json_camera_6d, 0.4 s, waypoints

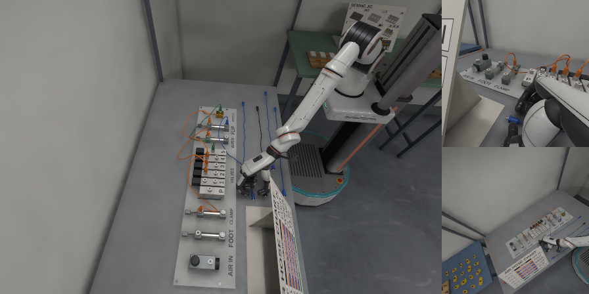R 139 208 963, 0 93 36, -99 3 -9, 15, tips 24 40 155, 25 91 156, 9 61 105, -14 57 94, -30 55 84. Base. Camera 903, 6 -59 -80
{"arm": {"position": [0.139, 0.208, 0.963], "rotation": [0.100, 0.358, -0.928, -0.995, 0.033, -0.095], "gripper": 0.015, "thumb": [0.024, 0.040, 0.155], "index": [0.025, 0.091, 0.156], "middle": [0.009, 0.061, 0.105], "ring": [-0.014, 0.057, 0.094], "little": [-0.030, 0.055, 0.084]}, "base": [0.000, 0.000, 0.000]}

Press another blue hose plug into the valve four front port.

{"arm": {"position": [0.134, 0.216, 0.973], "rotation": [0.089, 0.354, -0.931, -0.996, 0.016, -0.089], "gripper": 0.011, "thumb": [0.024, 0.044, 0.155], "index": [0.024, 0.089, 0.156], "middle": [0.009, 0.061, 0.106], "ring": [-0.014, 0.057, 0.094], "little": [-0.030, 0.055, 0.084]}, "base": [0.000, 0.000, 0.000]}
